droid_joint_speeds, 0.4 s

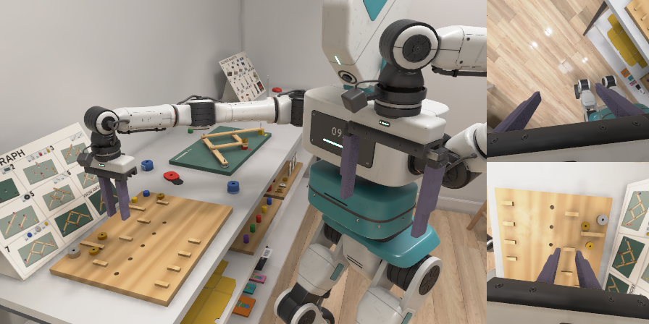R joints 90 27 -73 42 -103 101 -18, 625 -315 899, 0 0 -100, 53 -85 0, 35. L joints -9 138 37 105 -39 94 -143, 349 268 1107, 0 0 -100, 0 -100 0, 128. Torso joints 270. Base. Camera 827 571 1442, -51 -74 -43, -82 57 -2

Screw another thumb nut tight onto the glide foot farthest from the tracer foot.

[0.00, 0.04, 0.01, 0.08, 0.01, 0.01, 0.04, 0.72, 0.03, -0.01, 0.00, 0.02, 0.00, 0.01, 0.01, 0.00, 0.000, 0.192, 0.000, 0.004]
